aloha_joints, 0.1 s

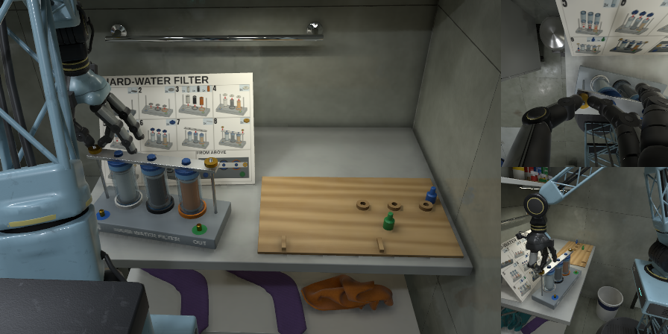R joints -18 23 1 107 -1 49 110, 651 197 207, 2 0 -100, -1 -100 0, 7, tips 0 -15 174, 30 97 175, 0 15 177, -30 96 175. Torso joints 466. Base. Camera -258 -245 780, 81 7 -58, 6 -100 -3
[-0.316, 0.407, 0.010, 1.860, -0.011, 0.859, 1.914, 0.04, 0.000, -0.015, 0.174, 0.030, 0.097, 0.175, 0.000, 0.015, 0.177, -0.030, 0.096, 0.175, 0.466, 0.000, 0.000, 0.000]

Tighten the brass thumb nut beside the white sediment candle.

[-0.318, 0.412, 0.013, 1.869, -0.005, 0.859, 1.918, 0.00, 0.000, 0.005, 0.164, 0.030, 0.096, 0.176, 0.000, -0.022, 0.156, -0.030, 0.096, 0.176, 0.465, 0.000, 0.000, 0.000]
